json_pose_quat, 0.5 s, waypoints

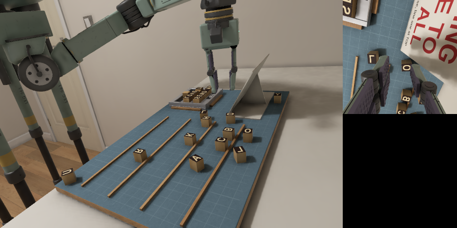R 783 58 118, -1 1 -100, 100 8 -1, 30. Base. Camera 893 -506 295, -40 83 -39, 92 36 -16
{"arm": {"position": [0.783, 0.058, 0.118], "rotation": [0.005, -0.678, -0.735, 0.000], "gripper": 0.030}, "base": [0.000, 0.000, 0.000]}

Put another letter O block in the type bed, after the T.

{"arm": {"position": [0.800, 0.034, 0.079], "rotation": [0.001, -0.665, -0.747, 0.001]}}
